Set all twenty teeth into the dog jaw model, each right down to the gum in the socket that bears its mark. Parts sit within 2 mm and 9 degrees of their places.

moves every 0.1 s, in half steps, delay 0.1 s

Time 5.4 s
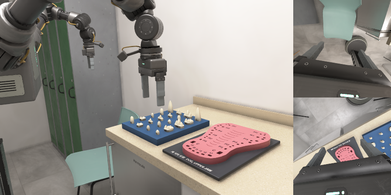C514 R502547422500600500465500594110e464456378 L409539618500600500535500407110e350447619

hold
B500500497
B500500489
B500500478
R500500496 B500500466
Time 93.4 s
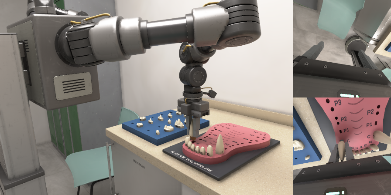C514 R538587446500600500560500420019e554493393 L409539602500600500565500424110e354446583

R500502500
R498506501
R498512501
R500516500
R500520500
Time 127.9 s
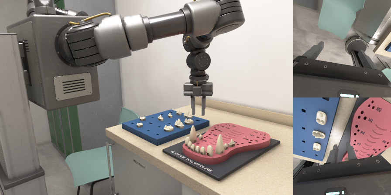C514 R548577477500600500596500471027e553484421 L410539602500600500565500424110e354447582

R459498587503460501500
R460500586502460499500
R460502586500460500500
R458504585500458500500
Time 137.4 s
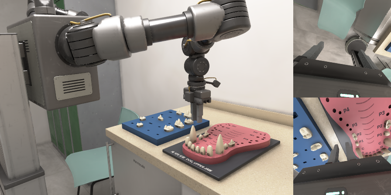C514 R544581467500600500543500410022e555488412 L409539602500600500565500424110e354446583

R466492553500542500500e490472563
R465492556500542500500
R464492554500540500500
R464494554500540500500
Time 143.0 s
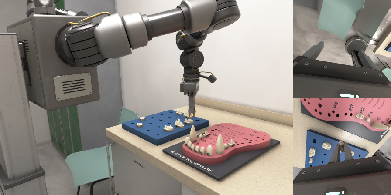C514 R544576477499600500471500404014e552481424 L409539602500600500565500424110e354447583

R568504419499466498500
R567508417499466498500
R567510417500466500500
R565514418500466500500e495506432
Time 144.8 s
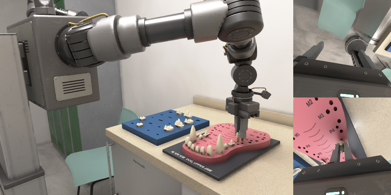C514 R577587437500600500534500406014e552490389 L409539602500600500565500424110e354447582

R497514499e502518499
R499520498e502520499
R501524502
R501524502
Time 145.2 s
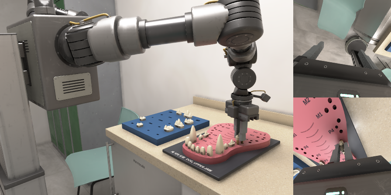C514 R577590437500600500534500406014e553493388 L409539602500600500565500424110e354447582

R498520501
R498516501
hold
hold
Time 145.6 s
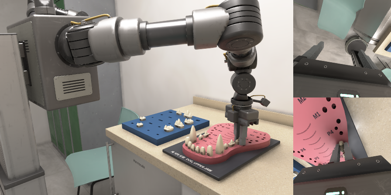C514 R577594437500600500534500406014e553495389 L410539602500600500565500424110e354447582

R498502501
hold
hold
R498502501500500500510
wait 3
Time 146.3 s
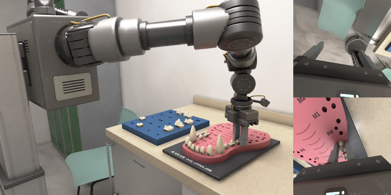C514 R577594437500600500534500406024e553495389 L409539602500600500565500424110e354447582

R500502500
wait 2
R500490500
R500476500
R500458500
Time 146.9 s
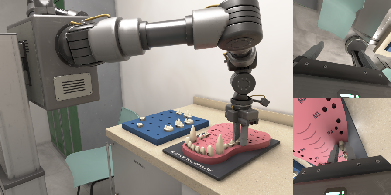C514 R577592437500600500534500406024e553495389 L409539602500600500565500424110e354447582

R497448503500502500500
R488452527500512500500
R478462555500524500500
R467472581500530500500
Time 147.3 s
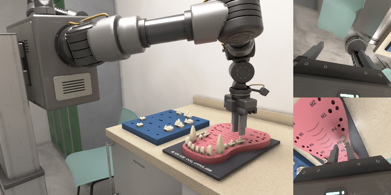C514 R576583440500600500529500404024e553491388 L409539602500600500565500424110e354447582

R461478599500532500500
R459484604498534501500e510488589
R457486605501534502505e506490595
R457488603501534502500e500488593
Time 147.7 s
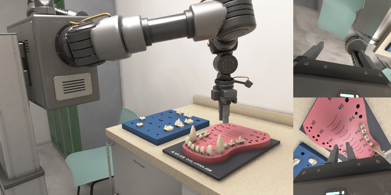C514 R568579460500600500506500400024e554489402 L409539602500600500565500424110e354447582

R456492606500534500500e495484600
R457492605500532500500e489484602
R457494605500532500500e486492599
R459496604500534500500e482504597
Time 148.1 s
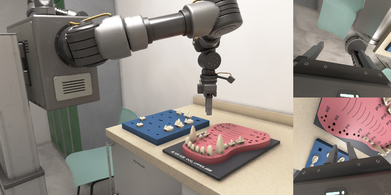C514 R559577481500600500483500401029e553486422 L409539602500600500565500424110e354447582

R457498605502534499500e478510596
R457500603500532500500e471510597
R456502606500532500500e460494601
R457504605500534500500e453498605
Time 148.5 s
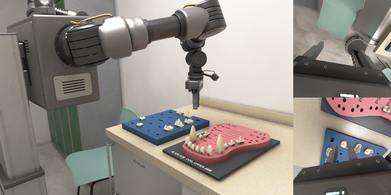C514 R550577502500600500461500408029e549487442 L410539602500600500565500424110e354447582

R459504602502534499500e450506597
R458508600502532499500
R462514594502532499500
R468518579500532500500
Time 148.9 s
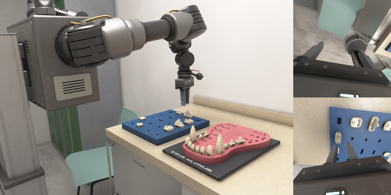C514 R541579523500600500441500420029e538488463 L409539602500600500565500424110e354447582

R473522566500534500500
R482524545500534500500
R489524526502530499500
R497516512502518499500
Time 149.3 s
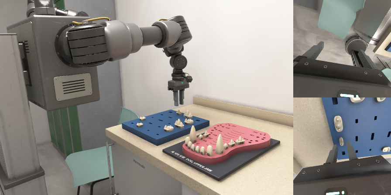C514 R537583535500600500423500436029e528495476 L409539602500600500565500424110e354447582

hold
hold
R501498497500500500500
hold
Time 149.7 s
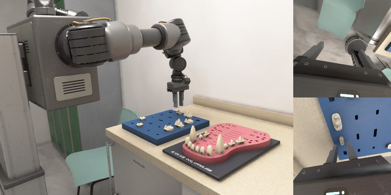C514 R536584535500600500420500440029e527497478 L409539602500600500565500424110e354447582

R502510499
R502530499
R501544497
R502548499
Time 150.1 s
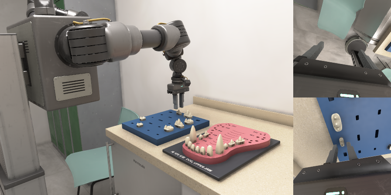C514 R537588535500600500420500440029e527498478 L409539602500600500565500424110e354447582

R502540499
R500526500
R500514500
hold
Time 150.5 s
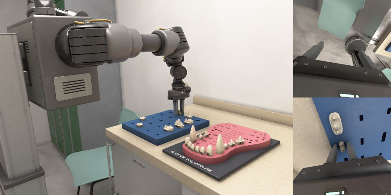C514 R537595535500600500420500440029e526504479 L409539602500600500565500424110e354447582

hold
R499498498500500500471
hold
R500500500
hold
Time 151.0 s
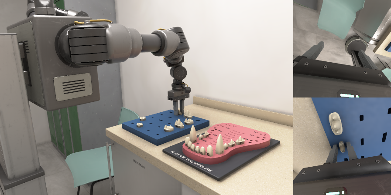C514 R537595535500600500420500440028e526504479 L409539602500600500565500424110e354447582

hold
hold
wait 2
R500490500
R500480500
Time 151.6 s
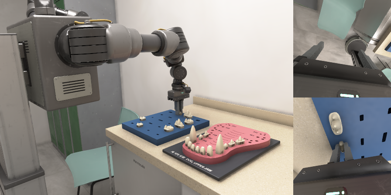C514 R537595535500600500420500440014e526504479 L409539602500600500565500424110e354447582

R500464500
R499452498
R499436498
R502430495500502500500e508444488
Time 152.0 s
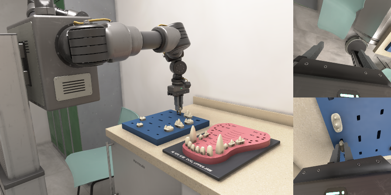C514 R537588535500600500420500440014e527500478 L409539602500600500565500424110e354447582

R510444472500512500500e524442468
R516466445500524500500e544456445
R520484429500532500500e552470433
R522492423501536502500e552482428
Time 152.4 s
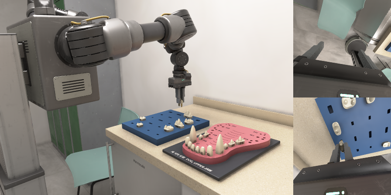C514 R539577527501600501413501452014e534489468 L409539602500600500565499424110e354447582

R521496422499538503500e548488428
R522496423499538503500e544496429
R521498426498538501500e536484431
R521500426500538500500e532486432
